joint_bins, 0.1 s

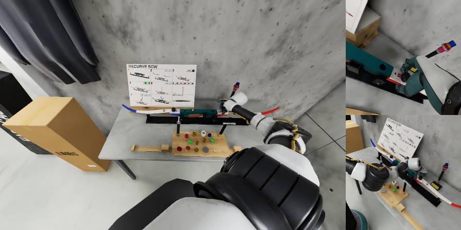R joints -12 67 73 46 -40 40, 357 -713 134, 0 -1 -100, 74 -67 0, 41, tips 16 20 124, 23 74 126, 7 78 126, -10 40 66, -21 39 60. Torso joints 442. Base. Head -34 47. Camera 57 -51 756, 56 -38 -73, -57 -82 0

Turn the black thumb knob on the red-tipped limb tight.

134 126 120 134 128 116 105 127 127 128 128 128 128 128 128 128 128 128 128 128 128 128 128 128 128 128 128 128
